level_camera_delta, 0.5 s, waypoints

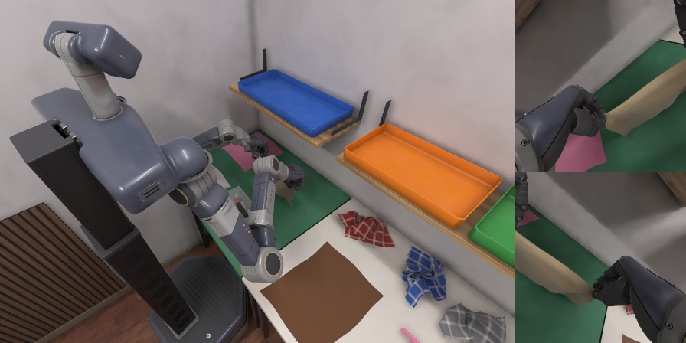R 93 770 713, 8 99 7, 78 -11 62, 0, tips 15 38 126, 21 51 126, 4 51 127, -13 47 122, -28 49 109. L -28 773 888, 9 99 5, -85 10 -52, 0, tips 15 -46 121, 21 -58 125, 4 -56 124, -13 -53 122, -28 -55 109. Base. Camera 915, -4 69 72, 100 6 0

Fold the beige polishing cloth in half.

R502502502t502525491i498486494m501492496r500500500l500501500 L502501502t501491496i499511496m500500499r500499500l500500500 B500500500
